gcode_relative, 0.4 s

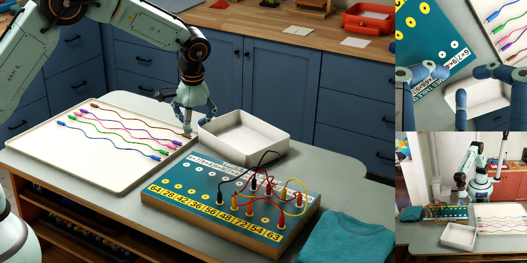R 491 -227 961, 8 11 -99, 92 39 12, 38, tips 0 -27 133, 23 13 133, -23 13 133. Base. Camera -552 -984 1669, 71 50 -49, 57 -82 -2

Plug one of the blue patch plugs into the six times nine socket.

G91 G1 X8.2 Y98.6 Z-47.1 A-3.5 B-6.9 C39.3 S37.8
